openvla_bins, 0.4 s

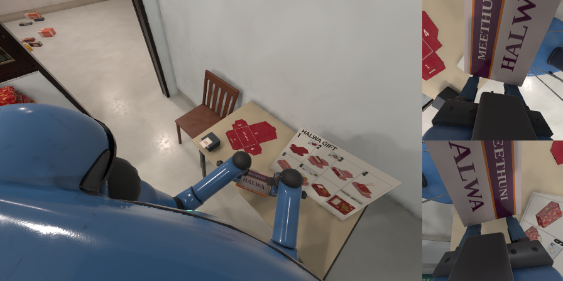R 303 235 752, 6 43 90, 37 -85 38, 56. L 131 175 791, 5 43 90, -38 84 -38, 56. Base. Camera 866, 0 -54 -84

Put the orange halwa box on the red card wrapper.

128 128 128 128 128 128 152 128 128 128 128 128 128 152 130 129 128
